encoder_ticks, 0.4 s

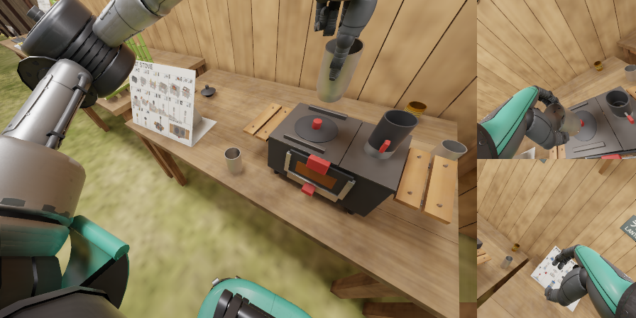R joints 142 118 -72 118 99 -80 1, 360 -498 478, 46 0 -89, 89 1 46, 46, tips 16 16 124, 24 77 126, 6 77 125, -10 40 66, -21 40 59. L joints 116 33 -74 110 62 -93 70, 544 29 387, 17 -2 -99, -98 4 -17, 47, tips 15 -10 125, 24 -72 126, 5 -71 125, -10 -43 56, -22 -42 51. Torso joints 149. Base. Head 26 37. Camera 185 37 522, 54 35 -76, 42 -90 -11
3667,3386,1234,3390,3169,1140,2062,46,16,16,124,24,77,126,6,77,125,-10,40,66,-21,40,59,3367,2423,1210,3304,2752,985,2849,47,15,-10,125,24,-72,126,5,-71,125,-10,-43,56,-22,-42,51,149,0,0,2048,2343,2470

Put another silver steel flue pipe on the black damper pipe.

3667,3387,1234,3390,3169,1141,2063,46,15,16,124,24,78,126,6,77,125,-10,40,66,-21,39,59,3368,2423,1210,3303,2752,984,2849,32,19,-53,113,21,-50,119,6,-52,117,-10,-43,55,-21,-41,51,149,-4,-8,2092,2343,2470
